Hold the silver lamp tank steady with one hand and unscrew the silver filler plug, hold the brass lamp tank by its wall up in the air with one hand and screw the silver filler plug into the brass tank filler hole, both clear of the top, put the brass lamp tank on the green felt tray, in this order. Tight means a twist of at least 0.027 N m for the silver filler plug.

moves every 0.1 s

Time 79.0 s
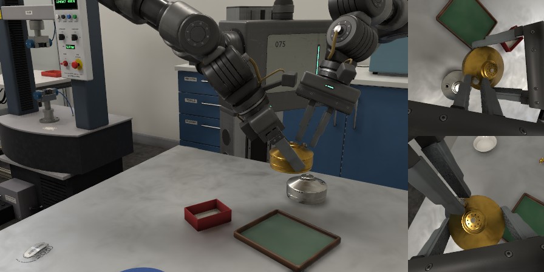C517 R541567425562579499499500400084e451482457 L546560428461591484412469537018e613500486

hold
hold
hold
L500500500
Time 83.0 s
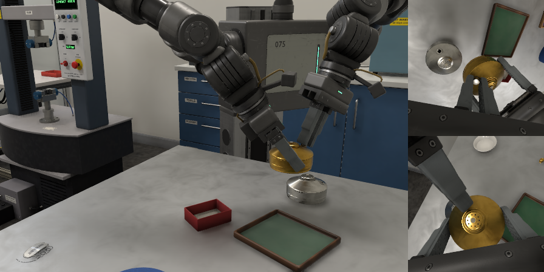C517 R541567425562579499499500400084e451482457 L546560428461591484426459448017e613485491

L501500500
hold
L500499501500500500500
L501497501
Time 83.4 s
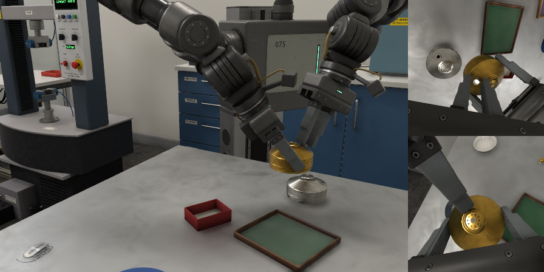C517 R541567425562579499499500400084e451482457 L546560428461591484422458453019e613485492

L502496501
L502497501
hold
hold
hold
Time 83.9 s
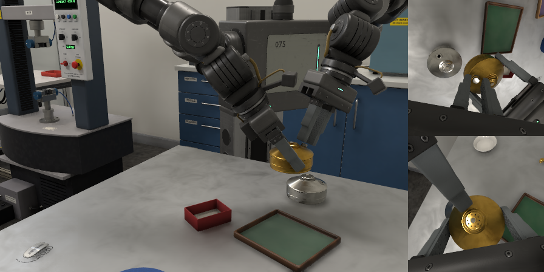C517 R541567425562579499499500400084e451482457 L547559428461591484422458453019e613485492

L503493502
R500500500500501500500 L506487503
R499501495500503500500 L510478503
R497503488500505500500 L512474503
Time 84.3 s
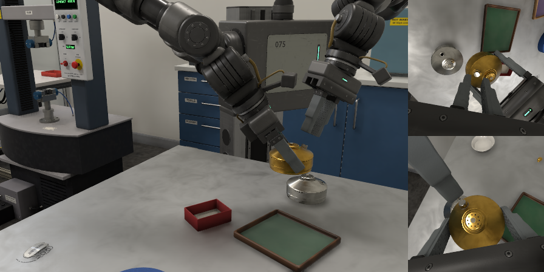C517 R541567424562579498496500400084e451482457 L549553429461591483422458453019e615482493

R495506477500509500500 L511477502
R493510467500513501500 L508484501
R491512458500516501500 L504492500
R489514454500518501500
